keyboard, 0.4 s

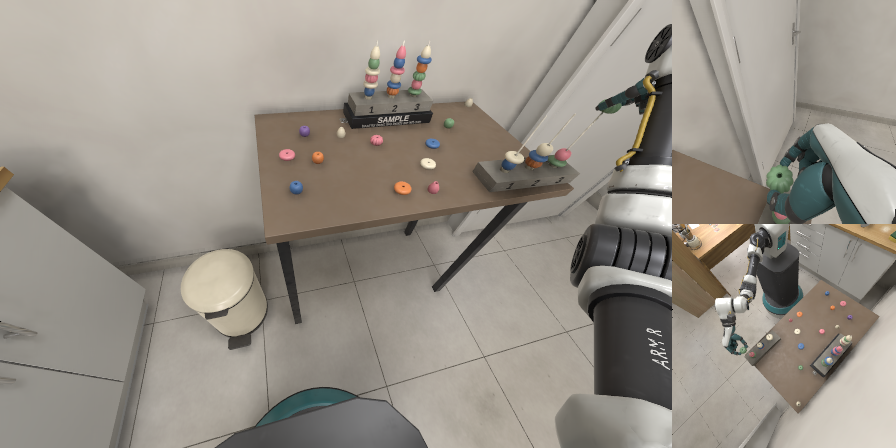R 596 212 513, -17 80 58, 96 0 29, 18, tips 15 23 125, 15 69 125, 6 45 63, -10 43 56, -22 42 51. Base. Head -14 37. Camera 409, 5 79 61, 100 -6 0

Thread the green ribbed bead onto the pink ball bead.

> f40 s1 x15
